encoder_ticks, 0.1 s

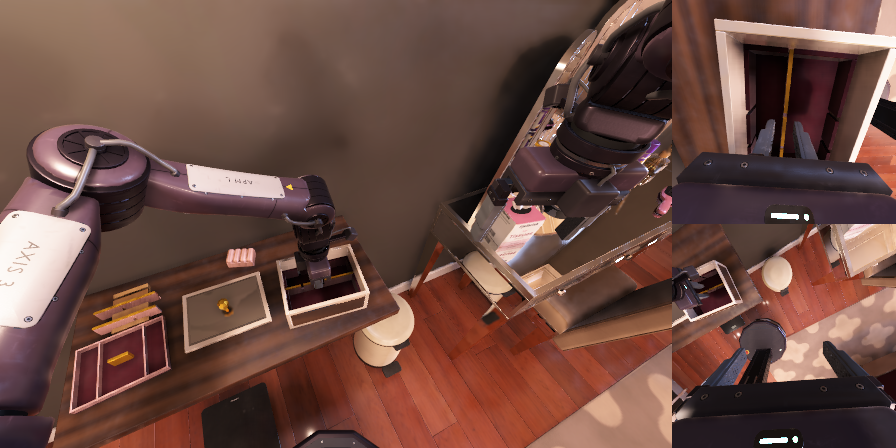R joints -12 132 40 123 -80 44 147, 403 -242 1252, 3 -2 -100, 1 -100 2, 110. L joints 96 10 -123 82 -59 9 -91, 520 59 917, 0 0 -100, -96 -28 0, 26. Torso joints 826. Base. Head 0 47. Camera 163 17 1535, 66 -1 -75, 0 -100 1
1917,3555,2501,3453,1143,2545,3724,110,3146,2167,647,2985,1374,2151,1013,26,826,0,0,2048,2048,2588

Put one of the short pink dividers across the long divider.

1917,3554,2501,3453,1143,2546,3724,110,3183,2179,667,3015,1346,2170,1023,26,826,0,0,2048,2048,2588
